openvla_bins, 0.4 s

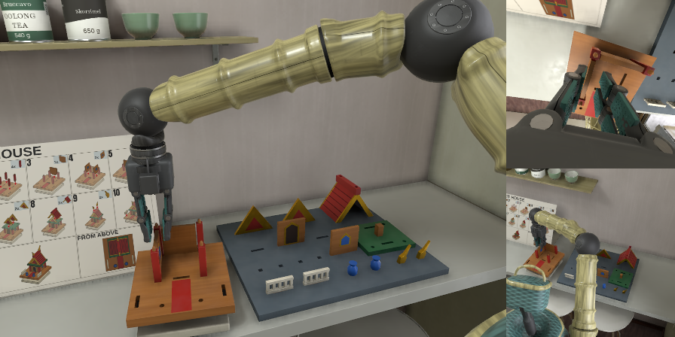R -190 116 745, 1 93 36, 98 -7 16, 24. Camera 535, -2 -93 -36

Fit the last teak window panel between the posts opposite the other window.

184 110 139 129 172 145 54
